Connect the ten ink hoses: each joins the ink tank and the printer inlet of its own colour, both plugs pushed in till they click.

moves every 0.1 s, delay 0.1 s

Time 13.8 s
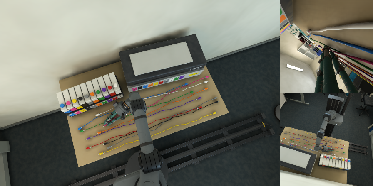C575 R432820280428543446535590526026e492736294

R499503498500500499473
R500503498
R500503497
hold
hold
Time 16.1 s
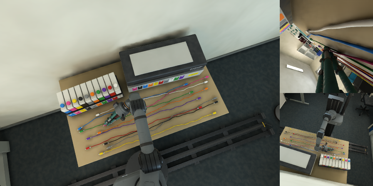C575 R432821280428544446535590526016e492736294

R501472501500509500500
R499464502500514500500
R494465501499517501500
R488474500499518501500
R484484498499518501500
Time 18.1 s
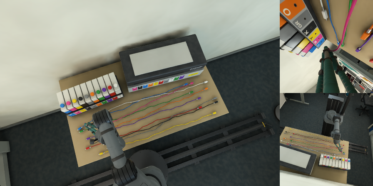C575 R401801274422542546536591479016e442723271

R483500497500516500500
R481500497501518500500
R482501499501519500500
R484503504501519500500
R486505509500518500500
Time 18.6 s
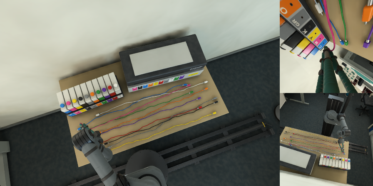C575 R391802273441541569527591469016e418718240

R488506511500517500500
R490508514500516500500
R492509515500514500500
R493509515500512500500
R496507511499508500500
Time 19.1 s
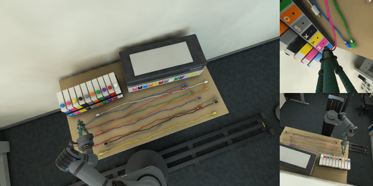C575 R386806279460540582518591464016e407718224

hold
R499500501
hold
hold
hold
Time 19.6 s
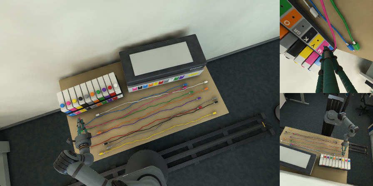C575 R386807281464541584516591462016e407718223

hold
hold
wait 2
R498502506499501500500
R496504513
R495504515498501499500
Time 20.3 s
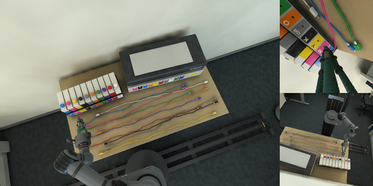C575 R385808284465542584516591461016e407718225

R495502514
R496500510
R498500507
R498500507
R497500509
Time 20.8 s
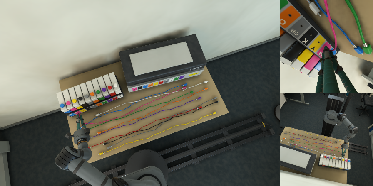C575 R383809289466544583517590460016e408718228

R497500513
R496500516
R496500515
hold
R499499507
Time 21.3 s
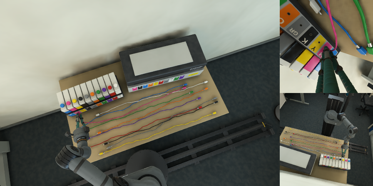C575 R382809291466545582517589459016e409717230

R499499503
R500499500
R501499498
hold
hold
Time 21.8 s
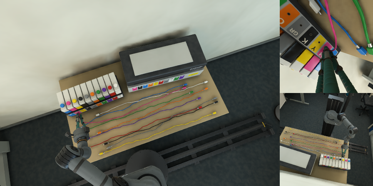C575 R382809291466543583516590460016e408718229

R501499498
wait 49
R500500500
hold
hold
hold
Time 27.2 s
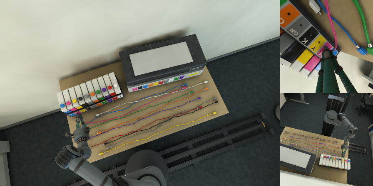C575 R382809290466543583516590460015e408718229

R500499500500500500511
hold
hold
hold
R502498496500499500500
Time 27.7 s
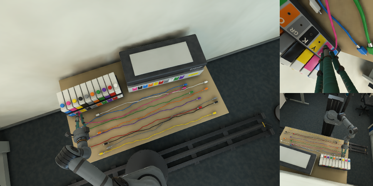C575 R382809291466543583516590460027e408718229

R506490487500497500500
R511483480500494500500
R518480481500488500500
R524484488500484500506
R527493498500483500500
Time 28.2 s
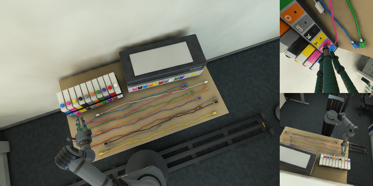C575 R389801283455544578522590462027e415711236

R526499504500482501500
R526502508500482501500
R527503511500482501500
R528504512500482501500
R528504512500482501500
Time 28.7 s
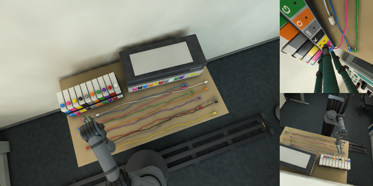C575 R404802287431544558534590472033e445717270

R528504511500481501500
R529503510500481501500
R529504510499481500500
R528504510499481499500
R528504509500481499500
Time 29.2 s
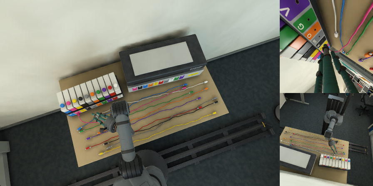C575 R419804293415543532540590485033e479717291

R527506508500482500500
R525508508500482500500
R520511507500483499500
R512514506500484498500
R504517503500485498500
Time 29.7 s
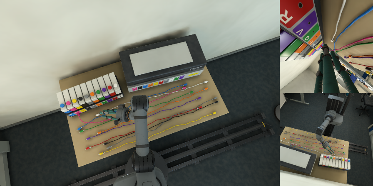C575 R430809297410543503543590498033e498718295

R498519500500488499500
R495517499500491499500
R496509499
hold
hold
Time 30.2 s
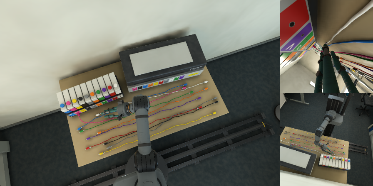C575 R429815297411544490543590504033e497724296

hold
R487500500500501500500
R476500499500502500500
R472503497
R476506497500501500500
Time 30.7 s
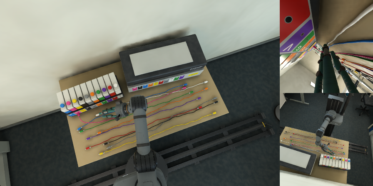C575 R421815296411544492544590504033e489724295

R484510497
R491513498
R496510502
R497504504500501500494
R499502504
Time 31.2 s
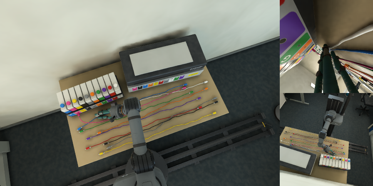C575 R416820296410543492543590503033e484729294

R500504502501500500469
hold
hold
R500501500
hold
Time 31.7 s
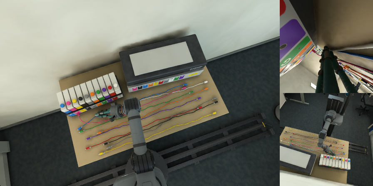C575 R416821296410543493543590504016e484730294

hold
hold
hold
hold
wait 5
R501486500
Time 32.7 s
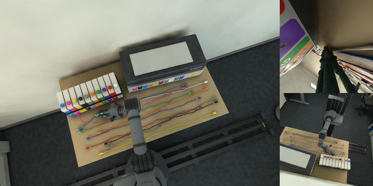C575 R416821296410543493543590504016e484730294

R503470500500501499500
R504456499499504499500
R503452497499507501500
R505461495500512502500
R509475493500515502500
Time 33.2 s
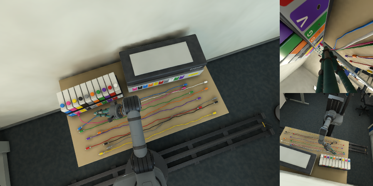C575 R418800295411544504544590498016e485709291

R516487494500517501500
R522495496500518501500
R527501501500518501500
R528503504500518501500
R524503506500515500500
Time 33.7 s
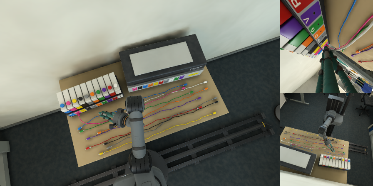C575 R432798294418544536540590482016e491711293

R520503506500512500500
R518502506500511500500e517511498
R520502507500512500500e524507491
R523503507500513500500e529507483
R526503508500514500500e527507482
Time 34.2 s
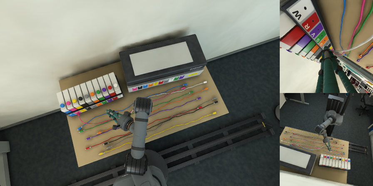C575 R442799298427544552536590475016e503716289

R530503509500516500500e525506480
R532504511500518500500e520505478
R531505511500518500500e512505477
R529506512499518500500
R524507514500517500500e491499481
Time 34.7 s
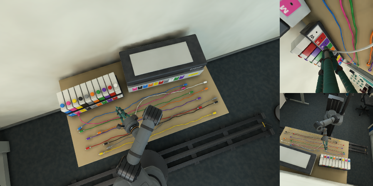C575 R458801303447544573525590464016e512719279

R519508516500517500500e477497481
R511510517500516499500
R505511519500515499500
R499512521500513499500
R496511518500511500500
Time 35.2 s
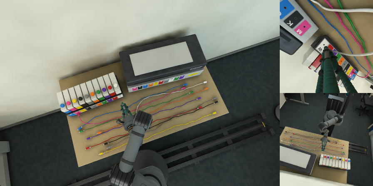C575 R463807314470544585514590459016e494720273

R496506510
hold
hold
R499500500500500500500
R499500500
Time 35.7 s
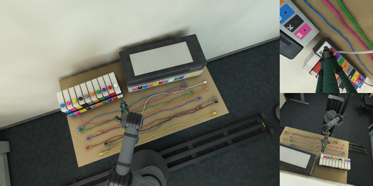C575 R463808316473544586513590458016e487720272

hold
hold
hold
hold
hold
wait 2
